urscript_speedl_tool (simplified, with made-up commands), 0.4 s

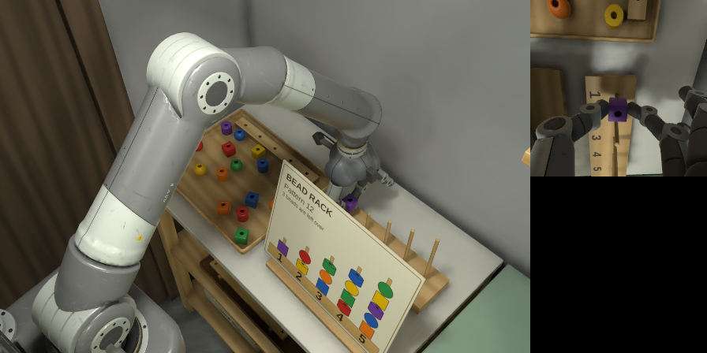R 142 1018 777, 4 100 3, 75 -5 65, 23, tips 0 -25 176, 30 95 176, 0 21 178, -30 103 174. Base. Camera 1116, -4 77 64, 100 5 0

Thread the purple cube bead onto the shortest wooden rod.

speedl(in_tool([0.001, -0.003, 0.060, 0.00, 0.00, 0.00]), a=5)
rq_move(241)
set_thumb([0.000, 0.000, 0.000])
set_index([0.000, 0.000, 0.000])
set_middle([0.000, 0.000, 0.000])
set_ring([0.000, 0.000, 0.000])
set_base([0.000, 0.000, 0.000])
